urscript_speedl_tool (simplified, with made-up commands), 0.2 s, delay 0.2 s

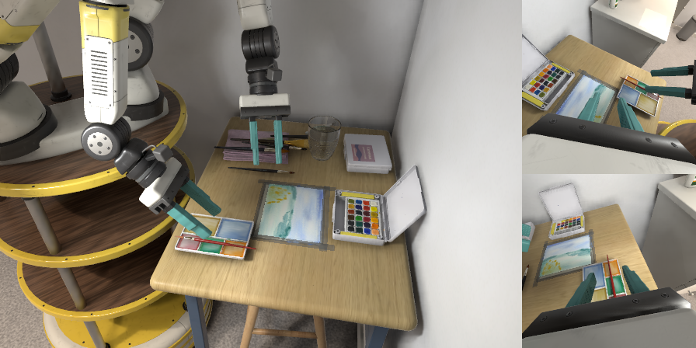R -109 580 591, 69 71 -14, -19 0 -98, 59. L 15 514 722, 6 79 -61, -100 0 -9, 40. Camera 665, 0 61 79, 100 0 0

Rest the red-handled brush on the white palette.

right: speedl(in_tool([0.057, -0.001, -0.083, 0.00, 0.00, 0.00]), a=5)
right: rq_move(117)
left: speedl(in_tool([0.000, 0.000, 0.000, 0.00, 0.00, 0.00]), a=5)
left: rq_move(163)
